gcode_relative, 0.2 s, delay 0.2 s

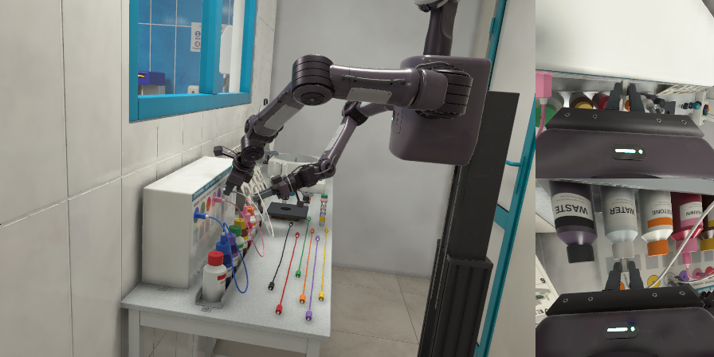R 560 -222 145, 87 25 -43, -27 96 3, 14. L 628 -60 207, 42 -46 -78, -2 -87 50, 14. Base. Camera 330 1217 555, 13 -97 -22, -99 -15 8

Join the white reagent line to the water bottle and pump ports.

T1 G91 G1 X0.0 Y0.0 Z0.0 A0.0 B0.0 C0.0 S31.0
T2 G91 G1 X-0.5 Y-0.1 Z0.1 A0.0 B0.0 C0.0 S31.1
